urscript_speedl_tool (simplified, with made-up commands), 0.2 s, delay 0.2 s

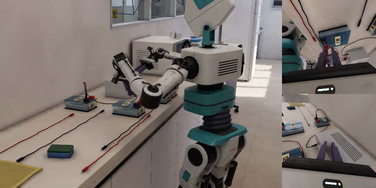R -53 482 2198, -73 50 -46, -53 0 85, 20. L -38 489 1768, 22 80 55, -90 -6 44, 20. Base. Camera 1538, 0 27 96, 100 -1 0

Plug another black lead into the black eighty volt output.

right: speedl(in_tool([0.000, 0.000, 0.000, 0.00, 0.00, 0.00]), a=5)
right: rq_move(215)
left: speedl(in_tool([0.031, 0.102, 0.002, -0.03, 0.01, 1.11]), a=5)
left: rq_move(215)
set_base([0.000, 0.000, 0.00])
